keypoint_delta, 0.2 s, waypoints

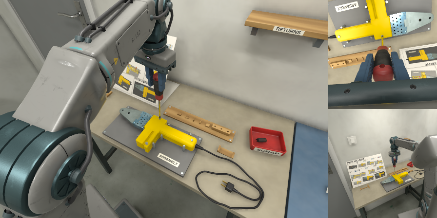R -34 350 421, 0 100 0, -80 -1 60, 31. Camera 567, -2 74 67, 100 3 0

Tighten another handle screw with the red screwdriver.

R499502503457499487543500509
